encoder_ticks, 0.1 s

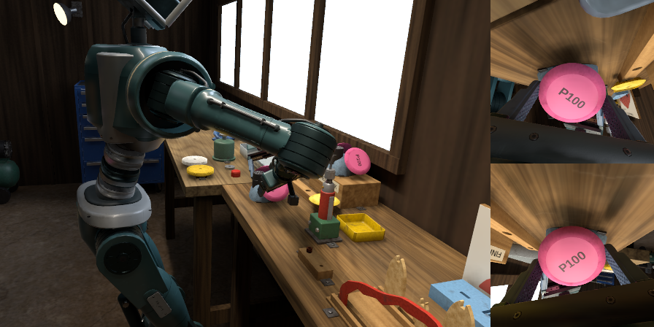R joints 70 59 -100 119 -100 21 -41, 403 -83 66, 25 74 -62, -94 5 -33, 89. L joints 62 37 -79 83 -59 64 -105, 448 47 65, -25 -75 -61, 77 -54 34, 89. Torso joints 435. Base. Camera -176 -1015 466, 43 85 -29, 90 -44 4
2844,2721,906,3405,914,2284,1577,89,2759,2472,1147,2997,1377,2771,849,89,435,0,0,2048

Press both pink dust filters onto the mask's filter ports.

2833,2712,910,3403,874,2282,1615,79,2756,2468,1145,2998,1373,2764,852,79,435,0,0,2048
